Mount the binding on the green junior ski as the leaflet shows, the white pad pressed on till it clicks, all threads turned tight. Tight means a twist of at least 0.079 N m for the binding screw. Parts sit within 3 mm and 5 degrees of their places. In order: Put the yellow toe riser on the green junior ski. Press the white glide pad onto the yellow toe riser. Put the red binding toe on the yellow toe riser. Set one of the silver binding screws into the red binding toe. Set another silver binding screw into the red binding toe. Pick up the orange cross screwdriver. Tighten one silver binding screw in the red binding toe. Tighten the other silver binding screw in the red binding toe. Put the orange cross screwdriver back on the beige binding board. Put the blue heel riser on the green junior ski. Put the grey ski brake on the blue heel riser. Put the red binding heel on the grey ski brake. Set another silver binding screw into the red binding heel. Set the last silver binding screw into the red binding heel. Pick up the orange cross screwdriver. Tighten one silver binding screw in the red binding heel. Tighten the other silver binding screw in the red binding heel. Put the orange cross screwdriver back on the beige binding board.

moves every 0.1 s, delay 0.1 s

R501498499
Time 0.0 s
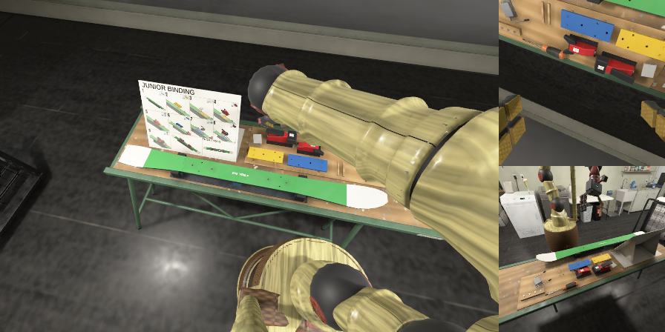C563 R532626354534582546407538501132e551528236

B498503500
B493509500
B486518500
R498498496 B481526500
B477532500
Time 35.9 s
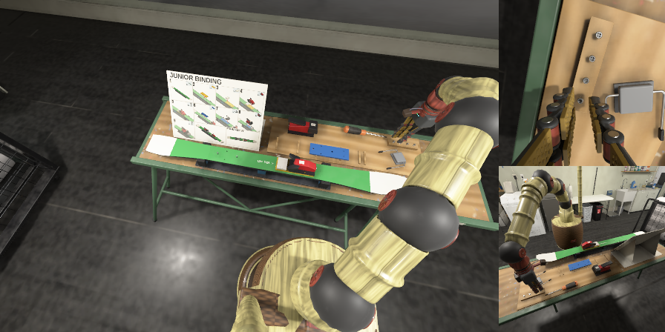C563 R667701390499600500510500401018e607586314

R500499500500500500500
hold
hold
Re497517499
hold
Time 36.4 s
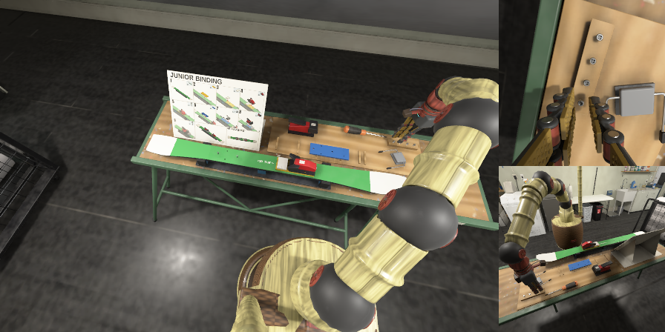C563 R668702391500600500510500401018e608587315

R498499499
R499505500
R500510501
R500511500
R499508499
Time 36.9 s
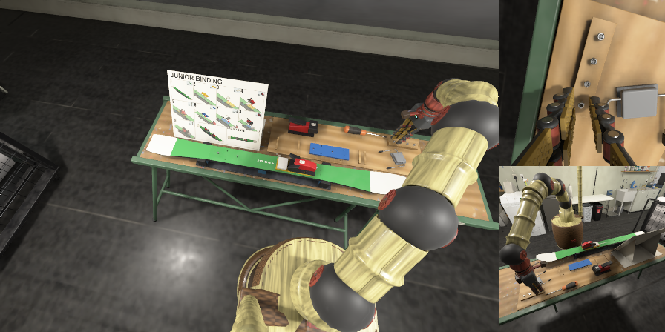C563 R668705391500600500510500401018e609590316

hold
hold
hold
R499498499500500500483
hold
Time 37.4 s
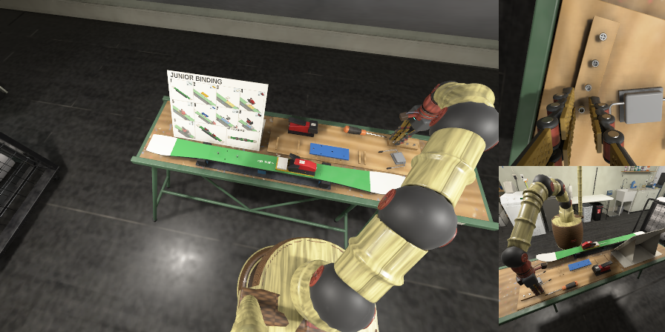C563 R668707391500600500510500401018e609591316

hold
hold
R498498499
hold
hold
hold
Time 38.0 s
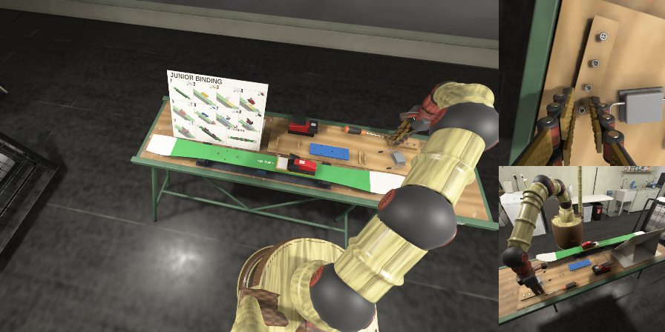C563 R668707391500600500510500401017e609591316

hold
hold
hold
hold
hold
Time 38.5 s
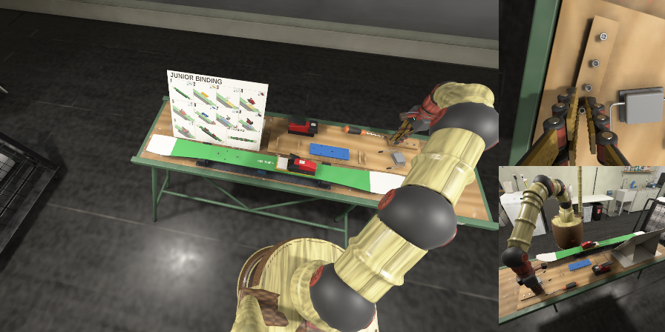C563 R668707391500600500510500401008e609591316

hold
hold
hold
R498497499
hold
hold
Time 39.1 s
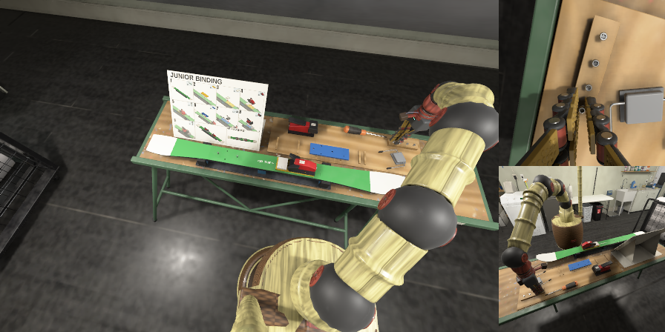C563 R668707391500600500510500401008e609591316

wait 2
R498497499
R498491499
R498484499
R498479499501499500500
R496478498501499499500
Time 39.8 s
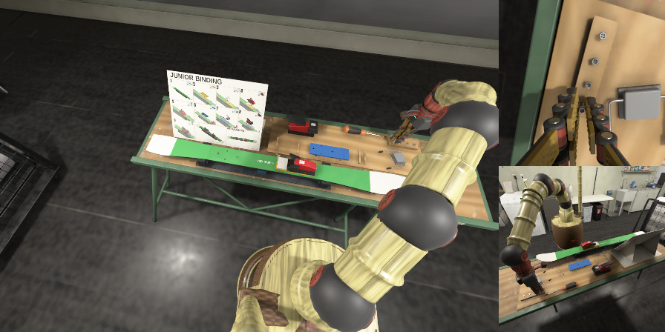C563 R667705391500600500510500401008e608589316

R490476497502498498500
R483476495504496496500
R476475494509494492500
R470475492513494488500
R464476490517493487500
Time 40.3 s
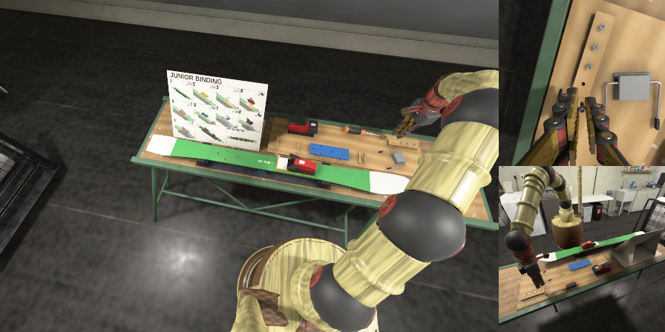C563 R662694390504600506515505401008e600574309

R458478489518492487500
R454482488515492490500
R451485488508492494500
R451488488502492498500
R450490488499492500500
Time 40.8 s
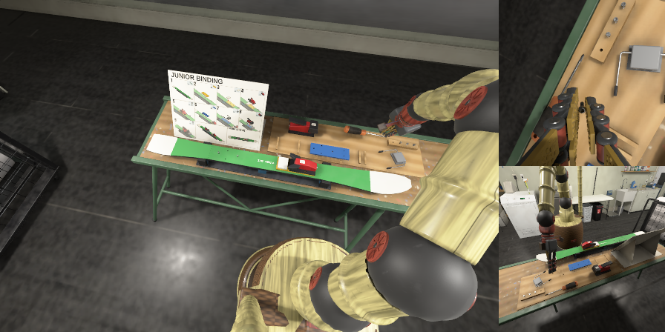C563 R640683385523590536534528410008e580553292

R449491487498491501500
R448492486498491501500
R448494486498492501500
R448495486498492501500
R449496487497491502500
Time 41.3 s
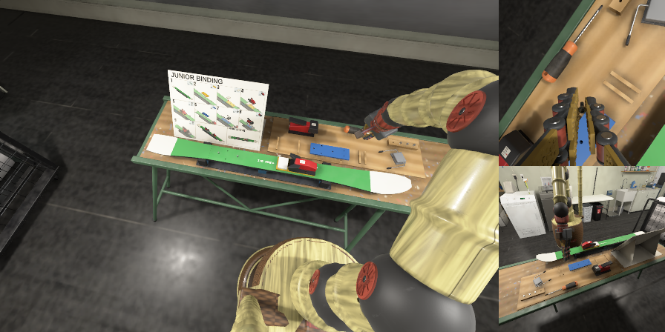C563 R613679378519591538547526416008e567545282

R449498487496491502500
R449499487491491504500
R448500485482491507500
R448500486474492509500
R449502486468492509500
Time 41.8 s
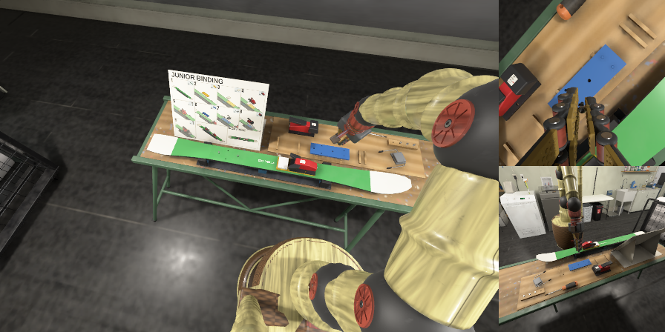C563 R588678372511594531558519421008e559541278

R452502486470492508500
R456502486477492507500
R467507487486495505500
R483516489493498503500
R496520492
